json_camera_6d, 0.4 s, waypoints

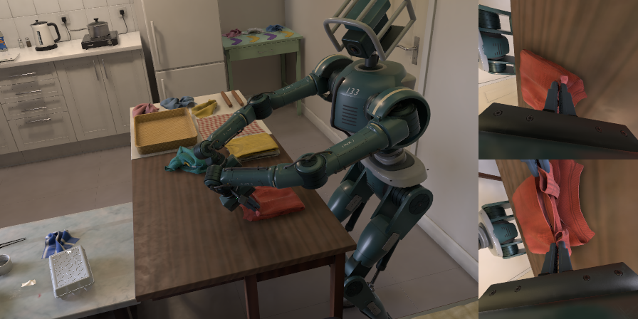R 21 100 1539, 70 64 32, -71 69 15, 4. L 53 160 1426, 61 50 61, -72 68 16, 5. Base. Camera 1656, -9 -87 -48
{"right": {"position": [0.021, 0.100, 1.539], "rotation": [0.121, 0.333, -0.935, -0.707, 0.690, 0.155], "gripper": 0.004}, "left": {"position": [0.053, 0.160, 1.426], "rotation": [0.330, 0.537, -0.776, -0.719, 0.676, 0.162], "gripper": 0.005}, "base": [0.000, 0.000, 0.000]}

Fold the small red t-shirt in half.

{"right": {"position": [0.021, 0.102, 1.540], "rotation": [0.122, 0.333, -0.935, -0.708, 0.690, 0.153], "gripper": 0.006}, "left": {"position": [0.051, 0.162, 1.427], "rotation": [0.331, 0.534, -0.778, -0.715, 0.680, 0.163], "gripper": 0.007}, "base": [0.000, 0.000, 0.000]}
